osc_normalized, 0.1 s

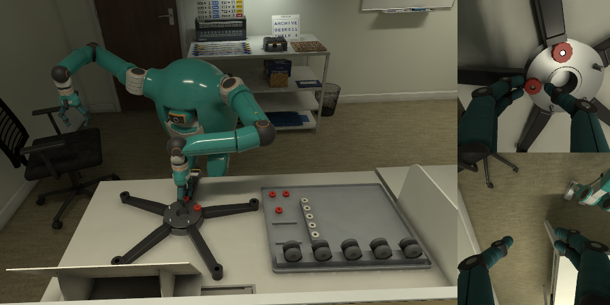R 284 -472 193, 1 0 -100, -35 94 0, 67, tips 0 -43 145, 12 41 147, -12 42 147. L 488 157 62, 1 0 -100, 98 19 1, 32, tips 0 25 145, 12 -23 146, -12 -24 146. Base. Camera 1268 613 872, -78 -27 -56, -31 95 -3

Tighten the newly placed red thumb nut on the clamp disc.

[0.000, 0.000, 0.000, 0.000, 0.000, 0.000, -0.06, 0.000, 0.000, 0.000, 0.000, 0.000, 0.000, 0.000, 0.000, 0.000, -0.002, 0.004, 0.001, -0.007, 0.001, 0.303, 0.49, 0.000, 0.000, 0.000, 0.000, 0.000, 0.000, 0.000, 0.000, 0.000, 0.000, 0.000, 0.000]
